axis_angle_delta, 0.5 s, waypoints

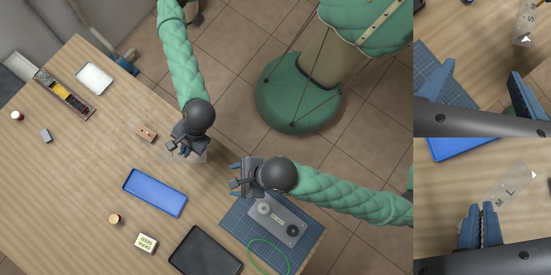R 850 -125 970, 40 6 -91, 15 -99 0, 5. L 813 49 1015, 29 -31 -90, -73 -69 0, 68. Camera 923 22 1913, -16 -13 -98, -68 73 1

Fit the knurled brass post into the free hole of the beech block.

right position: 1.5 -10.3 2.1; rotation: -0.03 -0.03 -1.00 7.6; gripper: 0.0
left position: 0.0 -0.1 0.0; rotation: 0.93 0.36 -0.05 0.1
